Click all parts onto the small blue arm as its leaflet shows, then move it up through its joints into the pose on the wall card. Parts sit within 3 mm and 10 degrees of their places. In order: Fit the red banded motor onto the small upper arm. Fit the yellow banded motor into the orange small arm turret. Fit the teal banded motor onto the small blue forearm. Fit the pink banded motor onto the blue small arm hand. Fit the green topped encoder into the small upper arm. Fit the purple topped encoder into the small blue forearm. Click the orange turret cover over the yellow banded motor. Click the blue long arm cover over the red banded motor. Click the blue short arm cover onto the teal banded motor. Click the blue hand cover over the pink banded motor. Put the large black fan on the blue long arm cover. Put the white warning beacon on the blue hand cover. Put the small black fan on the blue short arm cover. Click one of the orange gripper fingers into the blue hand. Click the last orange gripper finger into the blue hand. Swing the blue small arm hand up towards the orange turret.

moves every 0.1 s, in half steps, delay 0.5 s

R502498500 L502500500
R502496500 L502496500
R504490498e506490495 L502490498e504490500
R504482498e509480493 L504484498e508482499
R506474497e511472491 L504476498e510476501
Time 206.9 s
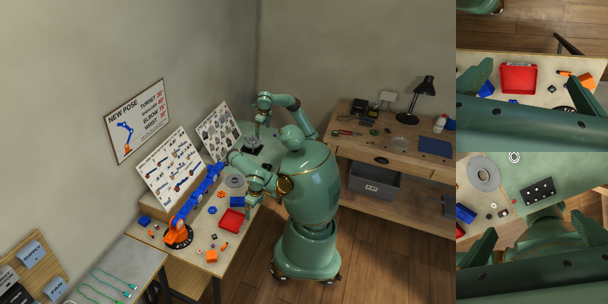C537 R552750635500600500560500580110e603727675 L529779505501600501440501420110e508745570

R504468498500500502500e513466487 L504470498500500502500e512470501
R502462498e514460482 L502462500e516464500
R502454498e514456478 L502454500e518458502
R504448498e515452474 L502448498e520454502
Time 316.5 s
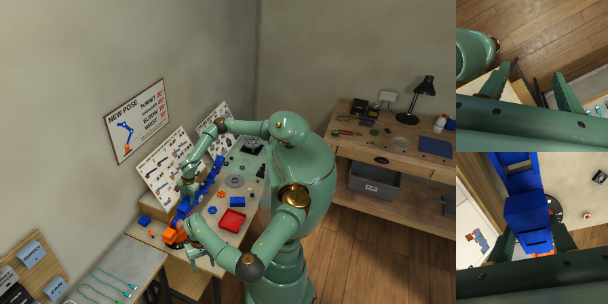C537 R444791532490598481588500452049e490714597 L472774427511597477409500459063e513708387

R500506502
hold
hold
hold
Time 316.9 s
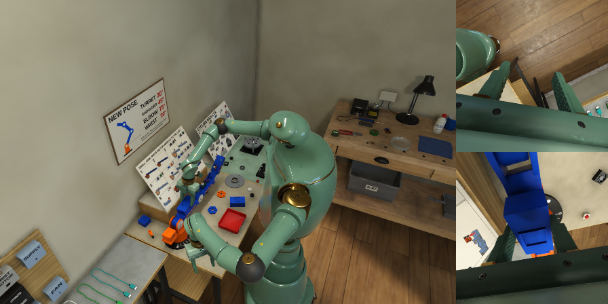C537 R444792532489597479588500452049e491714598 L472774427511597477409500459063e513708387

R500506502498500500500
R500506502491500505500
R500506504489500507500
R500506504491500505500
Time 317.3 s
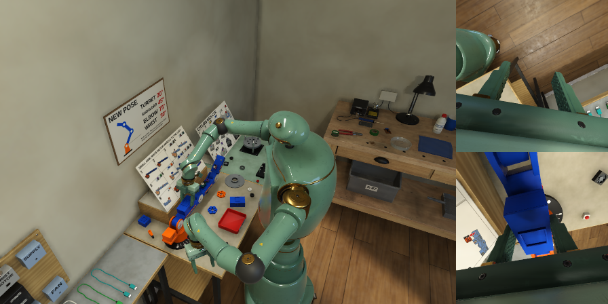C537 R444792532490598480588500452049e490714597 L472774427511597477409500459063e513708387

R500508502
R500510502
R500512502
R500512502
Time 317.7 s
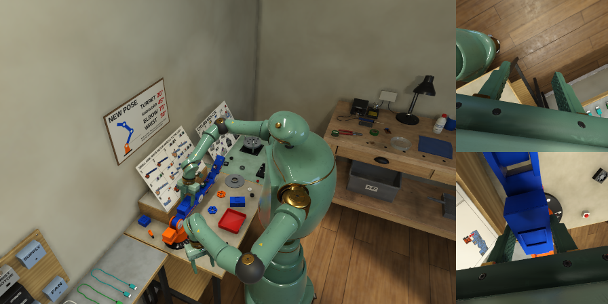C537 R444793532487596475588499452049e492716601 L472774427511597477409500459063e513708387

R500510502
R500506502
hold
hold
R500506502502500500519
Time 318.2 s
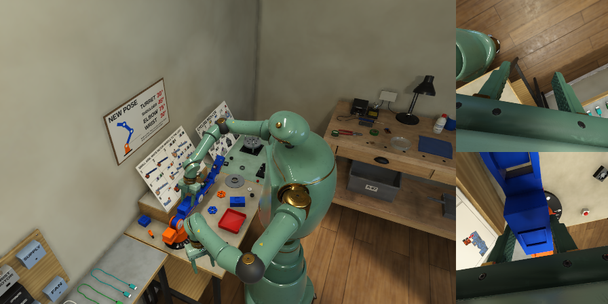C537 R445793532486595472588499453049e493717602 L472774427511597477409500459063e513708387

hold
hold
hold
R500498500
hold
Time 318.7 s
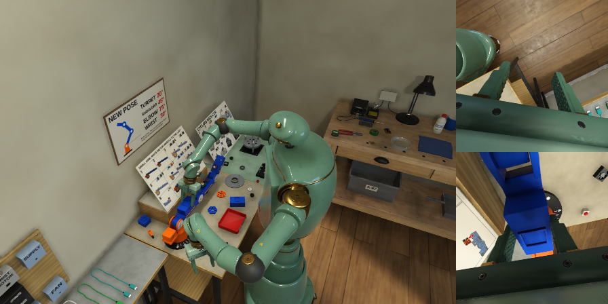C537 R445793532486595472588500453049e493717603 L472774427511597477409500459063e513708387

R500496500
R502480500
R502462500
R502452500
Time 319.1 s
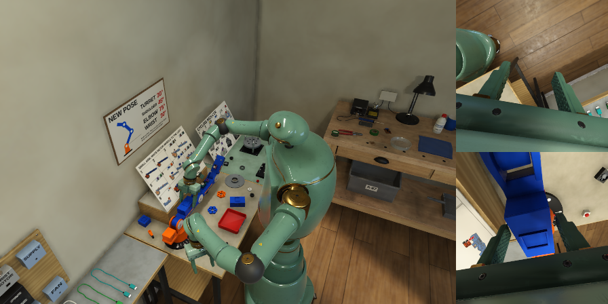C537 R444794533486595473588500453068e493717602 L472774427511597477409500459063e513708387

R506448501500502498500
R534454516501512494500
R566462533503524490500e523462548
R594478548505536487500
